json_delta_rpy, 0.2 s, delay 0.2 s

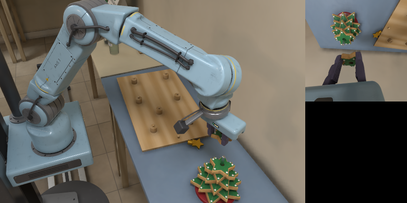R 483 -388 220, 16 6 -98, -33 94 1, 33. Camera 170 -785 719, 27 72 -64, 94 -35 0

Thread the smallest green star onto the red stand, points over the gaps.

{"arm": {"position": {"x": 0.3, "y": -3.4, "z": -6.3}, "rotation": {"roll": 0.1, "pitch": 0.1, "yaw": -2.1}, "grip": 0.41}}
